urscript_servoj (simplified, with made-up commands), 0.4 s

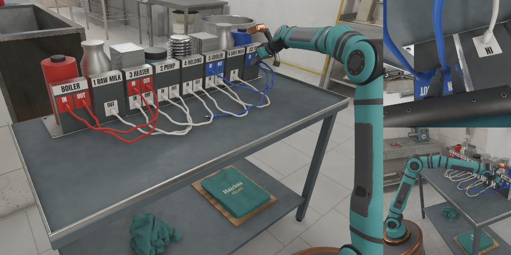R joints 5 20 80 30 42 -44, 1001 -3 123, 65 28 -71, -40 92 0, 16. Camera -306 638 568, 84 -20 -51, -23 -97 2
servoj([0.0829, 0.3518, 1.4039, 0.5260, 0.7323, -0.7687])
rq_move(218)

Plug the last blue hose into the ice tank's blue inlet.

servoj([0.0731, 0.3745, 1.3775, 0.5284, 0.7136, -0.7643])
rq_move(236)
